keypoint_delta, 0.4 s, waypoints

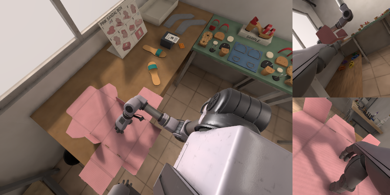R -138 754 78, -1 100 0, -68 -1 -74, 73, tips 17 3 124, 24 89 126, 5 91 125, -15 92 122, -37 92 108. L -123 876 -322, 24 80 55, -20 60 -77, 28, tips 55 -104 74, 30 -141 100, 5 -154 102, -20 -145 98, -44 -122 85. Base. Camera 1591, 0 93 36, 100 0 0

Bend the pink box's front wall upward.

R503511500501499502501501502t499501500i500501500m500500501r500500500l500500500 L557505578527487511516489503t500500500i501498497m500501500r500501500l500500500 B500500500
